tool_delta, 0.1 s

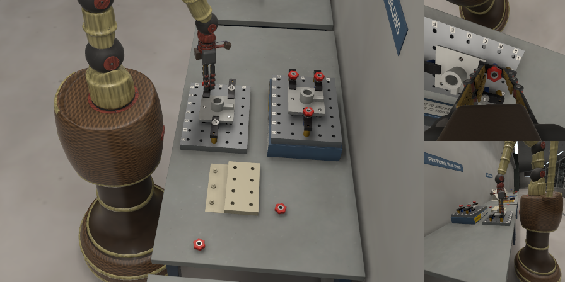R -23 1315 1508, -1 100 0, -25 0 97, 47. Base. Camera 1427, 0 74 67, 100 0 0

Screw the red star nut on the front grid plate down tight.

R500500500500500500479 B500500500
